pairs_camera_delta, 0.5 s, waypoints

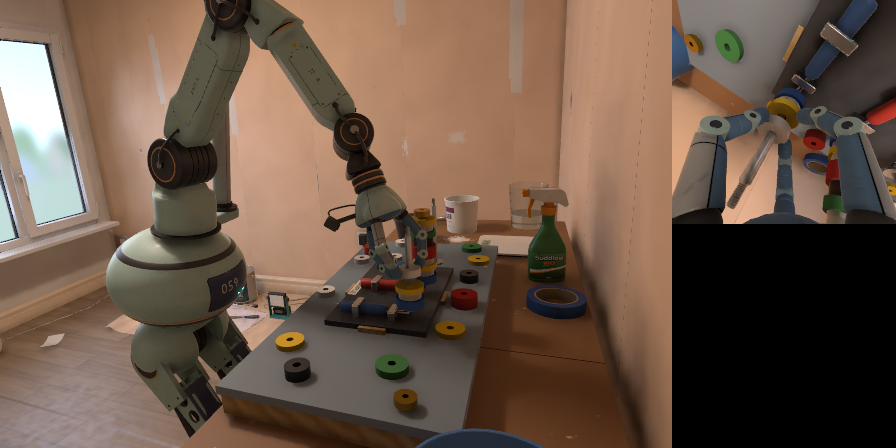R 115 78 779, 34 94 -10, 43 -5 90, 39, tips 0 -28 147, 22 13 146, -25 16 147. Base. Camera 1196, -8 -96 -25

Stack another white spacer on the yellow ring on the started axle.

position x=+1 y=+18 z=+5 rotation rx=-1.2 ry=+0.4 rz=-0.9 grip=+4 thumb thumb_x=+0 thumb_y=-3 thumb_z=+0 index index_x=+2 index_y=+1 index_z=+0 middle middle_x=-2 middle_y=+2 middle_z=+0 | base forward=+0 left=+0 turn_left=+0.0
